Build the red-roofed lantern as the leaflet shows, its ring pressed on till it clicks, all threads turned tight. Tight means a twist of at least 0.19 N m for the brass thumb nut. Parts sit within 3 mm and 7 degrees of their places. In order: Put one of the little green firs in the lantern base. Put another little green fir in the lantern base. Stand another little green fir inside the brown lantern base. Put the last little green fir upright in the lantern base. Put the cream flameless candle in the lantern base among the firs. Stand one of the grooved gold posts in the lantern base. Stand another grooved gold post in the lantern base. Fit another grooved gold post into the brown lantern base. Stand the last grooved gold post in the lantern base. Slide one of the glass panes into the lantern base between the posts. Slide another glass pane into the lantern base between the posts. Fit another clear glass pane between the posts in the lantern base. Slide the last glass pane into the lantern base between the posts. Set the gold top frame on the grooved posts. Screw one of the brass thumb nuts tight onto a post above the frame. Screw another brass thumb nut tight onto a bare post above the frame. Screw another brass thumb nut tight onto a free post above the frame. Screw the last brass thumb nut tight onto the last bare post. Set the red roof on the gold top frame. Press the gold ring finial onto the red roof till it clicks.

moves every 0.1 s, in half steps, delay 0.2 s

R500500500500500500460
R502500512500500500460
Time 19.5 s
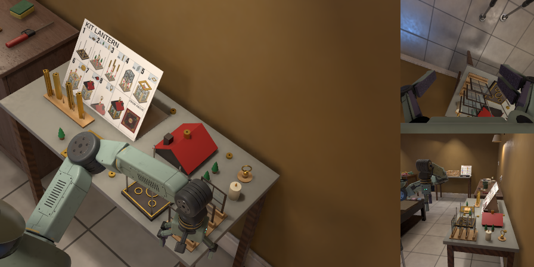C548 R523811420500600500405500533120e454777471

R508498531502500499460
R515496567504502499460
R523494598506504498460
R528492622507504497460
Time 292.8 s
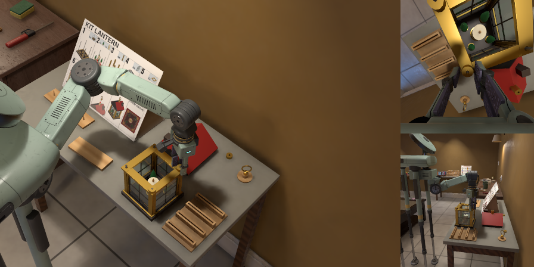C548 R518830505500600500449500586031e442782551

R502500499500382500500e499490496
R500500500500386500500
R500500500500386500500e501508504
R501498502500386500500
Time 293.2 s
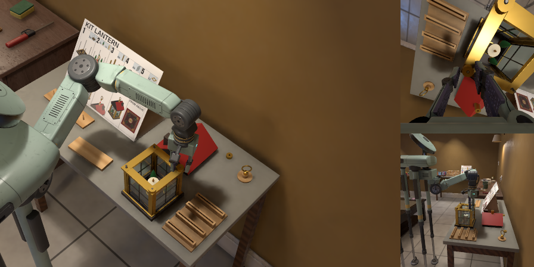C548 R519830505500600500402500521031e441776550

R500500500500382500500e501506502
R498500501500384500500e498502501
R498502501500384500500e498502501
R500500500500384500500e501504502
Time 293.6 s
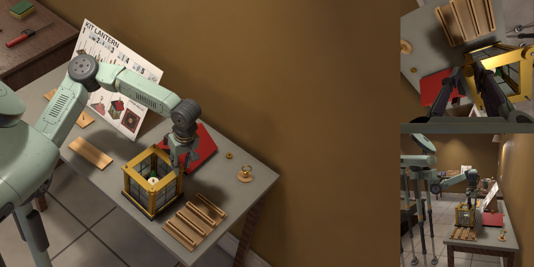C548 R518830505499600500417500444031e441776550

R500500500500382500500
R500500500500384500500e501504502
R498500501500384500500e498500501
R499500498500384500500e501506502
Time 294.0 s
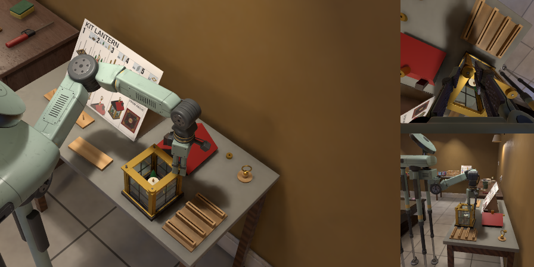C548 R518830505500600500485500401031e440776550

R500500500500384500500e500500500
R499500498500384500500e500500500
R500500500500384500500e500502500
R500500500500384500500e497494499
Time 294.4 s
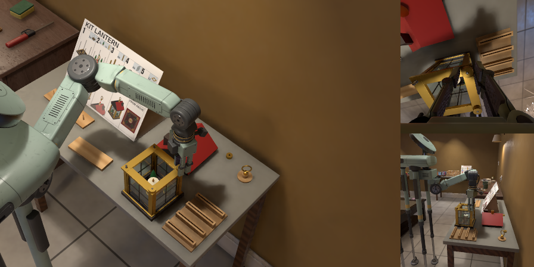C548 R518830505500600499562500421031e440777550

R500500500500384500500e501504502
R499500498500392500469e500500500
R499500498500424500500
R500500500500460500500
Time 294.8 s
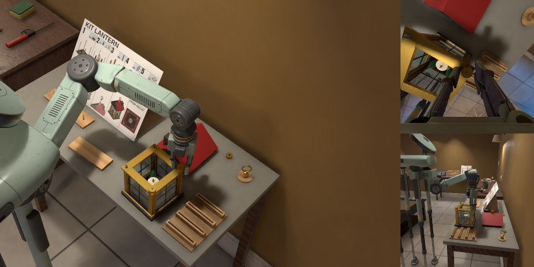C548 R518830505500600500600500491031e440777550

R500498500500486500500
hold
hold
hold
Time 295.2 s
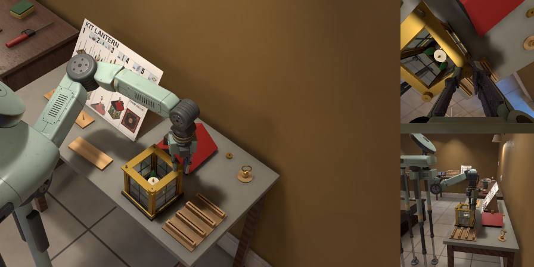C548 R518830505500600500598500518023e440776550

hold
R501498502500544500500
R501498502500586500500
R501498502500610500500
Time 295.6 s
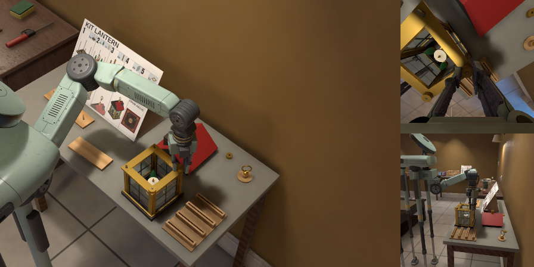C548 R518830505500600500599500516022e440776550

R501498502500610500500e514538508
R501498502500612500500
R501498502500612500500
R501498502500612500500
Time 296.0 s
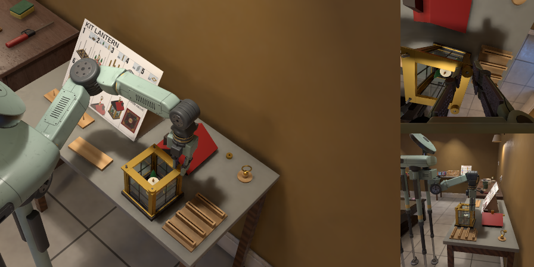C548 R518830505500600500583500444022e441782551

R501498502500610500500e502500499
R501498502500612500500
R503498501500612500500e499490498
R503500503500612500500e499492498
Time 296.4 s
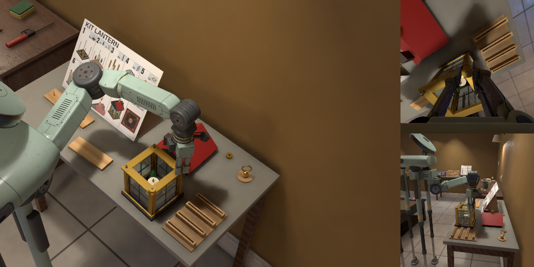C548 R518830505500600500520500402022e443786552

R503500503500610500500
R503500503500612500500e500500500
R503500503500612500500e499492498
R503500501500610500500
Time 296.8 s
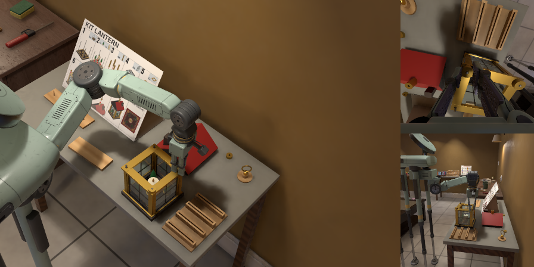C548 R518830505499600500444499417022e443786552

R503500501499610498500e500502500
R503500501499612498500e496498501
R503500501500612500500
R503500501500610500500e502500499
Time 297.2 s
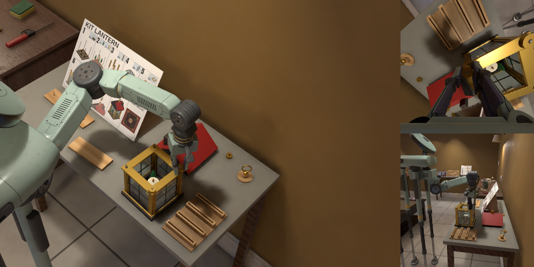C548 R518830505499600500402499481022e443786552

R503500501500610500500e497494499
R503500501500610500500
R503500501499608498500e500502500
R503500501499586498500e495484498
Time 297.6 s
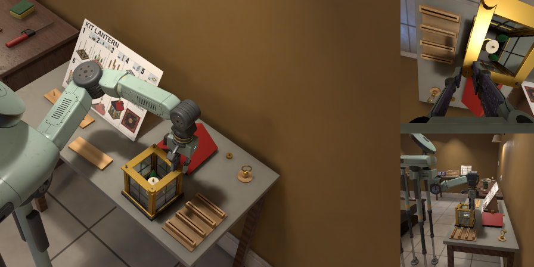C548 R518830505500600500417499555022e443786552

R503500501499560498500
R503500501499548498500
R503500501500544500500
R502500499502544499500
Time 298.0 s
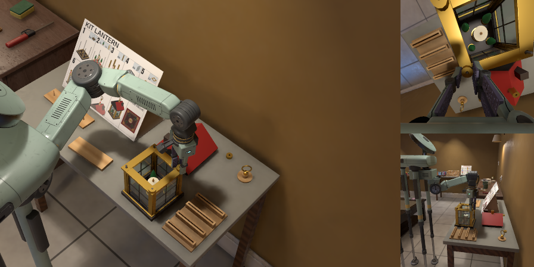C548 R518830505500600500458500591022e443785552

R502500499501542497500
R502500499499534498500
R500500500500494500500
hold
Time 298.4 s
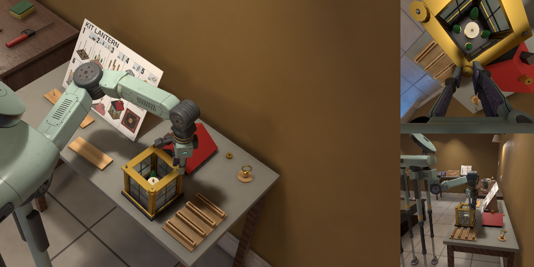C548 R518830505500600500485500599022e443787552

hold
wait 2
R498500501501504502500
R498500501501510502500
R498498501500514500500
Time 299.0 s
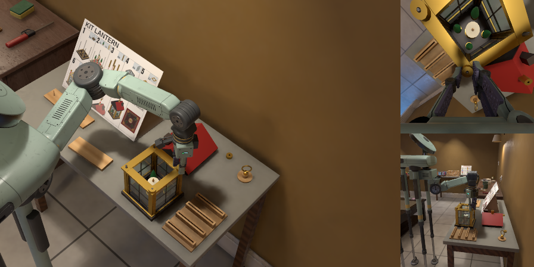C548 R518830505500600500481500598022e443787552

R498498501500516500500
hold
hold
hold
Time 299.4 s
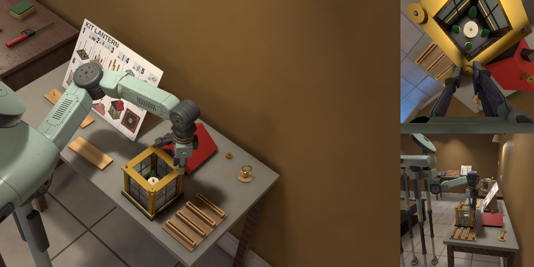C548 R518830505500600500488500599022e443787552

R498498501500502500512
hold
hold
R500500500
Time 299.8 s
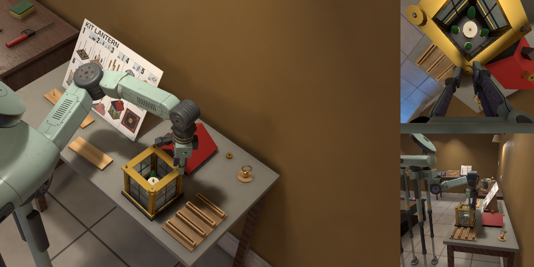C548 R518830505500600500489500599023e443787552

hold
hold
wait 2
R501484502
R498466507500496500500
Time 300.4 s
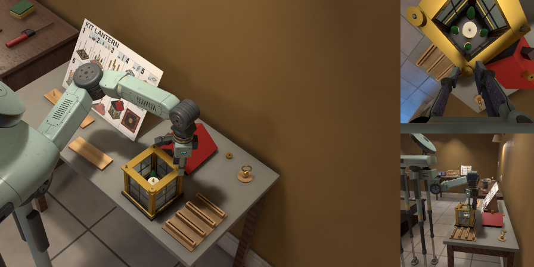C548 R518830505500600500490500599034e443787552

R493460522500484500500
R487464544500468500500
R482470569500450500500
R478472588501436502500
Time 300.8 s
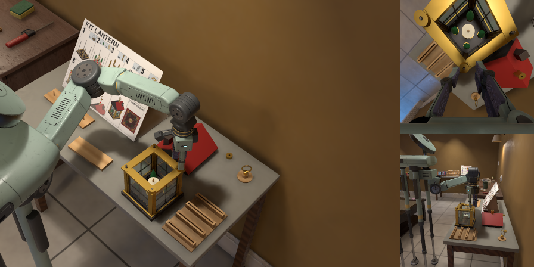C548 R517824508500600500483500598034e442785552

R475484596501430502500
R475496597500430500500
R475508597500430500500
R475514597500430500500
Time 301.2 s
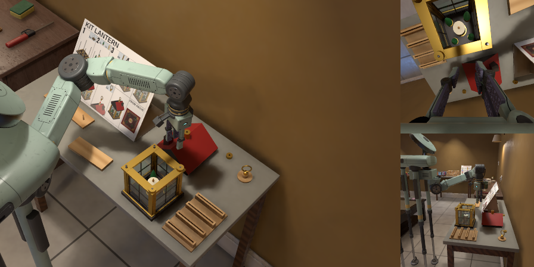C548 R513819525499600500442500581034e432781555

R477518586502438499500
R479518574502446499500
R486514553500462500500
R491510533500476500500
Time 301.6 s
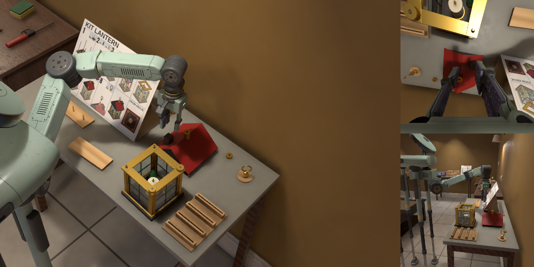C548 R508822544500600500411500546034e422781557

R497506514500488500500
hold
hold
R500500500
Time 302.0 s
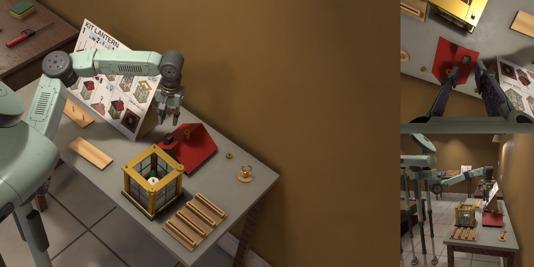C548 R507824550500600499405500531034e418782558

hold
B500498500
B500493500
B500487500
B500482500
B500478500
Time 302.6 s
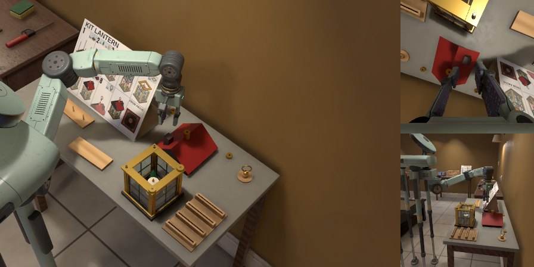C548 R507824550500600499405500531034e419782557

B500473500
B500469500
B500466499
B500463499
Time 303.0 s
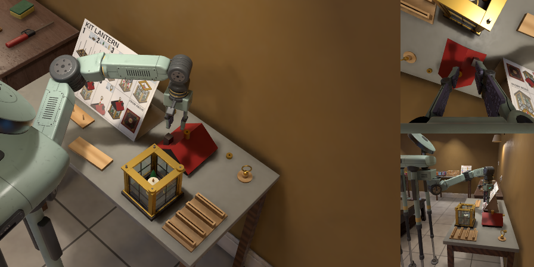C548 R514824545500600499405500531034e427782553

B500459500
B501457500
B501456500
B500455499
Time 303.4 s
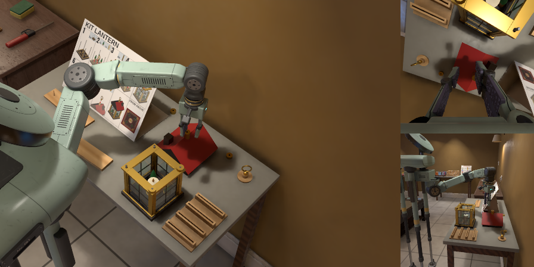C548 R527824537500600499405500532034e440782544

B500454500
B500454499
B500455500
B500458500
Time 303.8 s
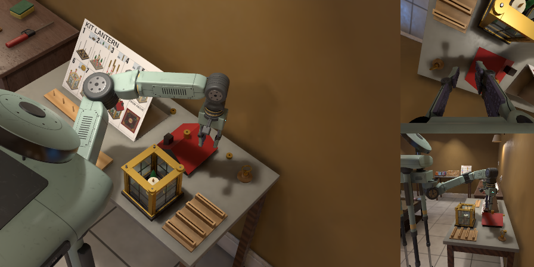C548 R543824527500600500405500532034e455782535

B500459500
B500461499
B500464499
B501468500
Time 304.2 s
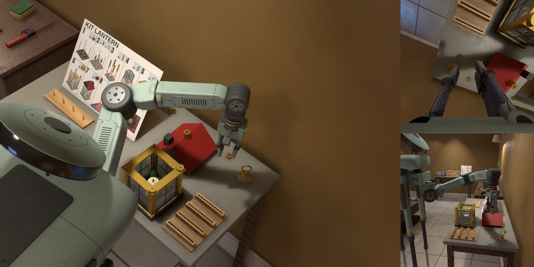C548 R558824517500600500405500532034e470782525

B501473500
B500477500
B500481500
B500486500
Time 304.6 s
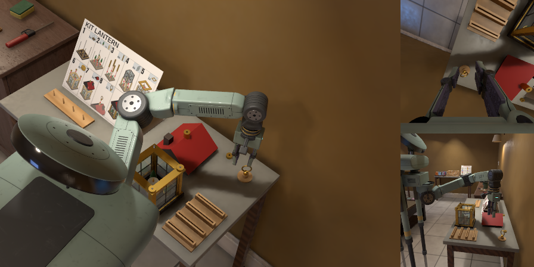C548 R570824510500600500405500532034e482782518

B500491500
hold
hold
hold
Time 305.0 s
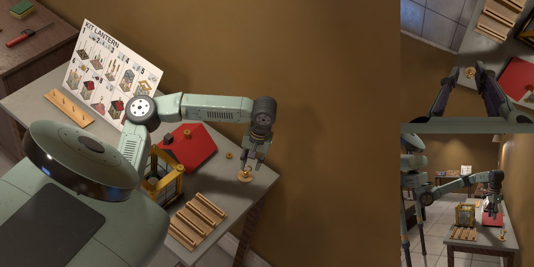C548 R576824506500600500405500532034e487782514

hold
hold
R497506510500490500512
R495514521500478500500
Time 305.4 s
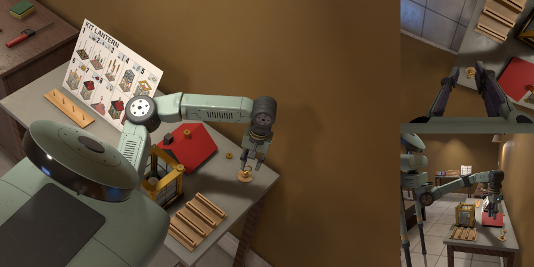C548 R575824506500600500405500532034e487782514

R492528540500458500500
R488538552500442500500
R484542560500434500500
R484544564500430500500
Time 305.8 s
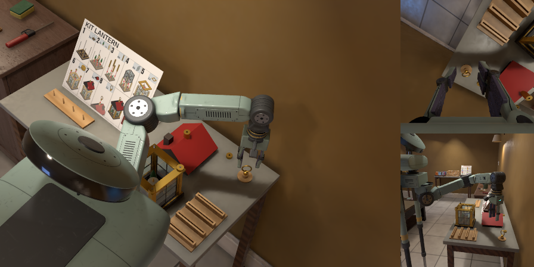C548 R574828512500600500401500512046e486782515

R486546563500430500500
R486546563502430499500
R484546564502430499500
R484544564502430499500
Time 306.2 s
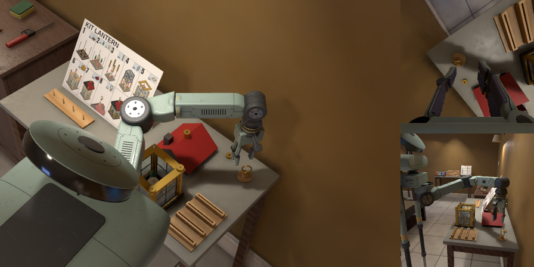C548 R571837525500600499407499463046e482785516

R484546564500430500500
R486544563500432500500
R483544562500430500500
R486542559502434499500
